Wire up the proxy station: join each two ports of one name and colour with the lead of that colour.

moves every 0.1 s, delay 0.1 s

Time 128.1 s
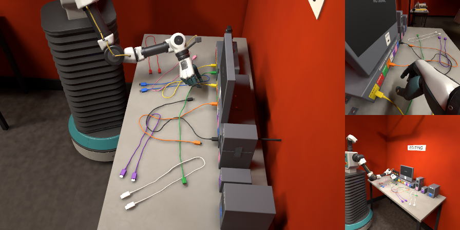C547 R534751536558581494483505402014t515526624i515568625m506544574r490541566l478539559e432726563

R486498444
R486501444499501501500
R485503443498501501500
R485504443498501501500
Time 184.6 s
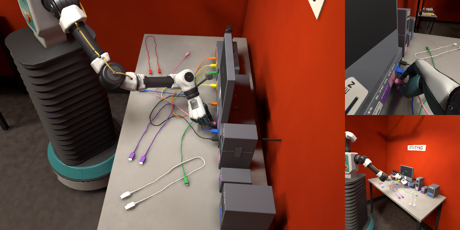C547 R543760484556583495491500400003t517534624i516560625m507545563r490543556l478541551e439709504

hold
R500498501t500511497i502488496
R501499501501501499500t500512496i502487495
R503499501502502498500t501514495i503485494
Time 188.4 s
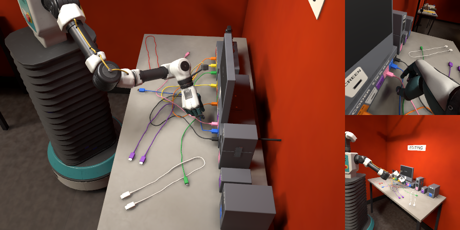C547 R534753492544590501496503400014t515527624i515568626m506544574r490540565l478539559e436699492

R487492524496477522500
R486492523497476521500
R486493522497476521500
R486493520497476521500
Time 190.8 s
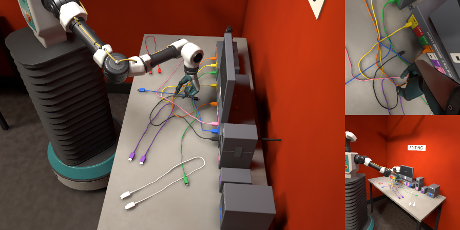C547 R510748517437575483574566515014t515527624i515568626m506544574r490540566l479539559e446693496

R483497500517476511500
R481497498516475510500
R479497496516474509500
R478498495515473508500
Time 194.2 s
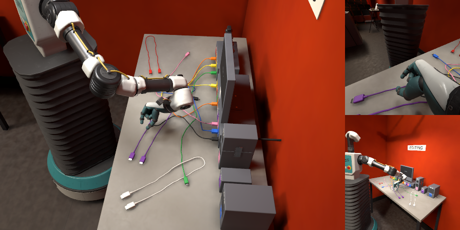C547 R472756475456582465439501579014t515527624i515568626m506544574r490540566l479539559e441682464

B483463488
B483462487
B483462487
B483462487
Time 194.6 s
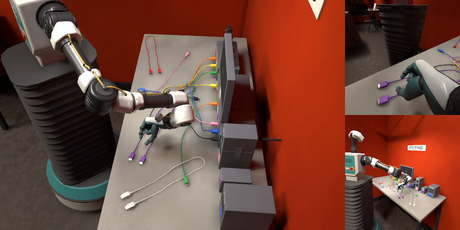C547 R472756454454582467442501581014t515527624i515568626m506544574r490540566l479539559e441682445

B483462487
B484463488
B485464488
B485466489
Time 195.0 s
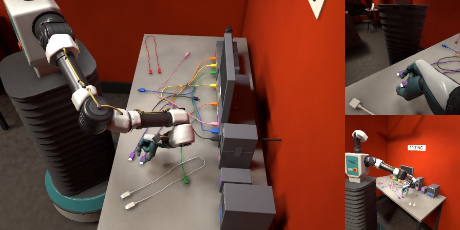C547 R471756432453582468445501584014t515527624i515568626m506544574r490540566l479539559e439682424

B486469489
B487471490
B489474491
B490478493
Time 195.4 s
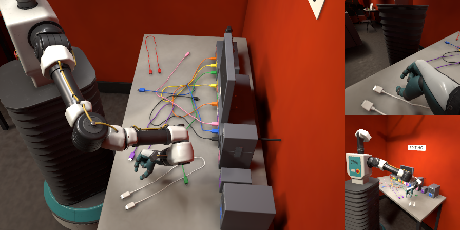C547 R469756415452582470448501585014t515527624i515568626m506544574r490540566l479539559e438682407

B492482494
B494486495
B496490497
B497494498
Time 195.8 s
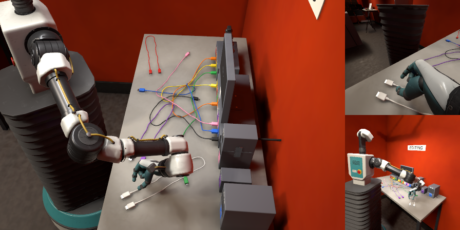C547 R468756405451582471449501586014t515527624i515568626m506544574r490540566l479539559e437681397

hold
hold
hold
R491505499500501500500t501497500i500503499
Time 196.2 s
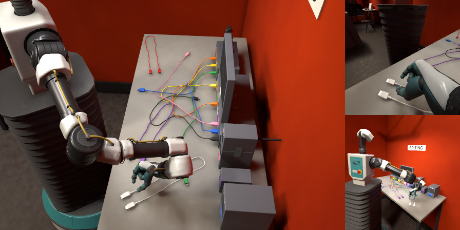C547 R468756404451582471449501586014t515527624i515568626m506544574r490540566l479539559e436682395

R482512497501502500500
R477517496501503500500
R479518496501503499500t500499500
R486516498500502499500
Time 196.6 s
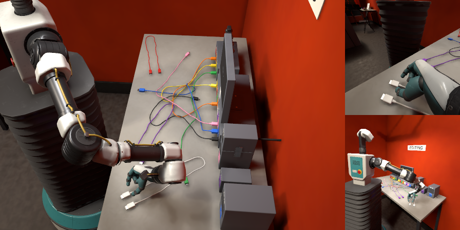C547 R462761402450583473452500588018t515524624i515570625m506544574r490540566l479539559e435679393

R493512500
R497506501
hold
hold
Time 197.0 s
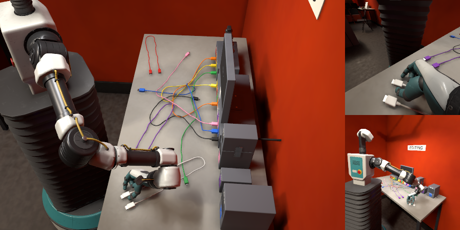C547 R459766402451583474453500588018t515524624i515571625m506544574r490540566l479539559e432682393

hold
R500499500t500504500i500497500
R501500499
hold
Rt499503500i499497500
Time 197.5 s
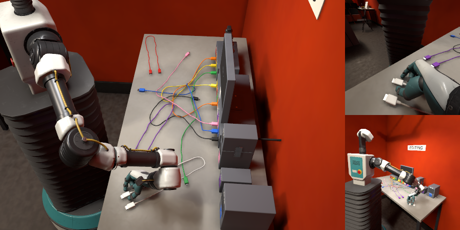C547 R459767401451583474453500588014t516527624i516568625m506544574r490540566l479539559e432683393

hold
Rt499503500i500497500
Rt499503500i500496500
R500498501i500496500
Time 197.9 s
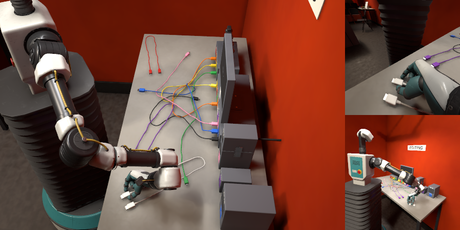C547 R459767401451583474453500588010t515529624i515566625m506544574r490540566l479539559e432684394

R502492504t499503500i500496500
R507486508499501500500t499503500i500496500
R512484512495505500500t500499500i500499500
R517485516490509499500t501506498i501494498m500500499r500500499
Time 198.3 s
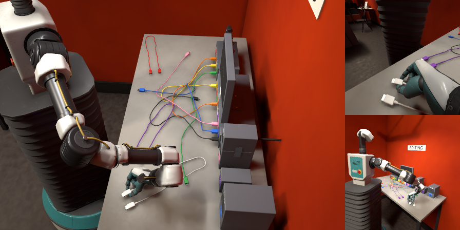C547 R461764403451583473454501589007t515531624i515563626m506544574r490540566l479539559e433682393

R524483522486513499500t502513496i502488496m500500497r500500497l501500497
R530479527484516498500t502517495i503485495
R532477531483519497500m500500497r500500497
R533477531482521496500i502484495m500500497r500500497l500500498
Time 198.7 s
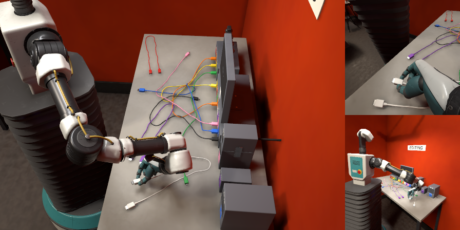C547 R472757412446578467472520594005t515533624i516562625m506544571r490540563l479539557e436682395

R532477530483522495500m500500497l500500498
R531478529483523494500m500500497r500500497l500501498
R528481527484524493500
R527483526485525492500m500500497r500501497l500501498
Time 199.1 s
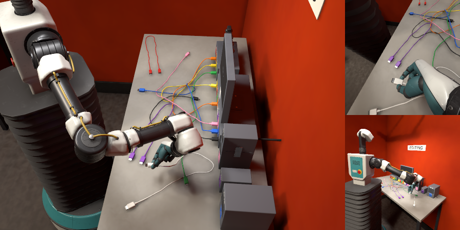C547 R485748423441573467503543590005t515533624i515561625m506544567r490540560l479540554e439685398

R525486524486526491500
R524489523487526491500m500500497l500501498
R522492522488527490500r499501499l500501498
R521495520489527489500
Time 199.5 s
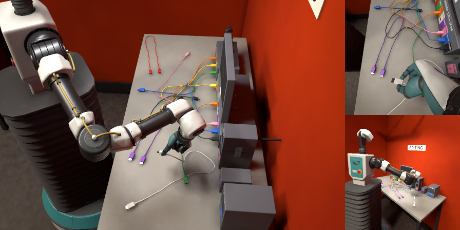C547 R495743433439575474539557573005t515533624i515561625m507544564r490541557l478541552e442687400

R519498519490527488500
R517500518491527487500m500501499r500501499
R515501517491527486500
R514502515492527486500
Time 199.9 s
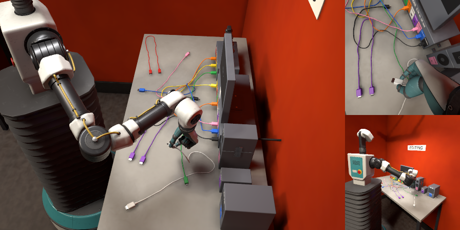C547 R504743441445582486571556543005t515533624i515561625m507545563r490542556l478542551e441690402

R513502514494527485500
R512502512495527485500
R510501511496527485500
R509500509497527485500
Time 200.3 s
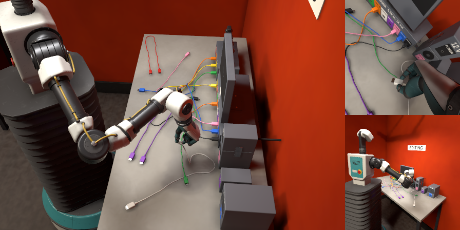C547 R510745446459591497591541507005t515533624i515561625m507545563r490542556l478542551e438696403

R509498506498528485500
R509498504499528485500
R508497503501528485500
R507497502502528485500
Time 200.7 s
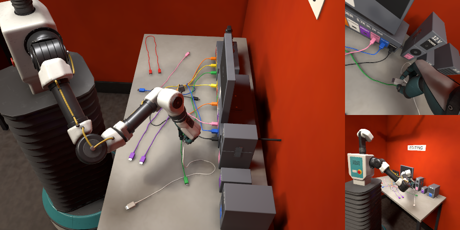C547 R514745449480598507593522470005t515533624i515561625m507545563r490542556l478542551e434707409

R507498500503528485500
R506499500503527486500
R506501499504527486500
R506502499505528486500
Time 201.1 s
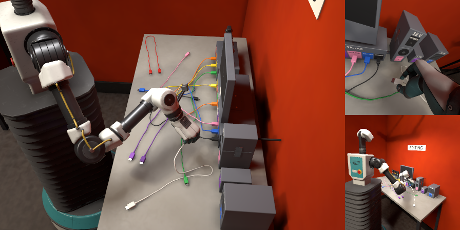C547 R518745449504599515577506437005t515533624i515561625m507545563r490542556l478542551e429717417

R505505499505528486500
R504506501505527485500
R503509504505526485500
R502511506505525486500
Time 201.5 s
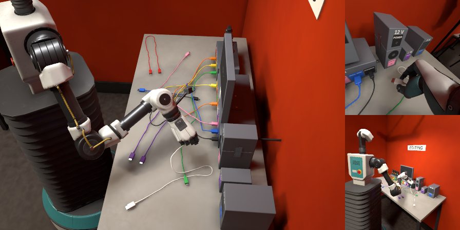C547 R521747448530594516548499412005t515533624i515561625m507545563r490542556l478542551e425726429

R501512508505523487500
R500511509504520488500
R499510509503515490500
R499508509502510492500
